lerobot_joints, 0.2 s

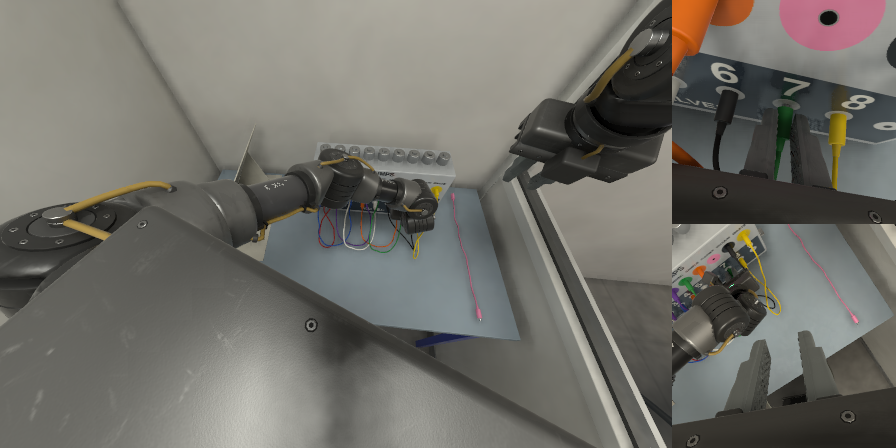R joints 136 17 -106 123 -69 17 16, 461 -111 1351, 35 0 -94, 0 -100 -1, 25. L joints 65 -6 -103 53 -54 -58 -17, 652 45 935, 66 27 -70, 37 -93 0, 13. Torso joints 927. Base. Head 28 58. Camera 107 32 1609, 47 25 -85, 47 -88 0
{"right_j1.pos": 136.4, "right_j2.pos": 17.0, "right_j3.pos": -105.7, "right_j4.pos": 123.5, "right_j5.pos": -69.5, "right_j6.pos": 16.5, "right_j7.pos": 16.4, "right_grip.pos": 23, "left_j1.pos": 65.1, "left_j2.pos": -5.8, "left_j3.pos": -103.1, "left_j4.pos": 52.9, "left_j5.pos": -54.4, "left_j6.pos": -58.0, "left_j7.pos": -17.2, "left_grip.pos": 12, "t1.pos": 927.5, "forward.pos": 0.0, "left.pos": 0.0, "turn_left.pos": 0.0, "pan.pos": 28.0, "tilt.pos": 58.3}

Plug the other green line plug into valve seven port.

{"right_j1.pos": 136.1, "right_j2.pos": 16.8, "right_j3.pos": -105.9, "right_j4.pos": 122.8, "right_j5.pos": -69.5, "right_j6.pos": 16.5, "right_j7.pos": 15.8, "right_grip.pos": 23, "left_j1.pos": 65.6, "left_j2.pos": -5.9, "left_j3.pos": -104.5, "left_j4.pos": 50.7, "left_j5.pos": -51.6, "left_j6.pos": -56.3, "left_j7.pos": -19.2, "left_grip.pos": 6, "t1.pos": 927.5, "forward.pos": 0.0, "left.pos": 0.0, "turn_left.pos": 0.0, "pan.pos": 28.0, "tilt.pos": 58.1}
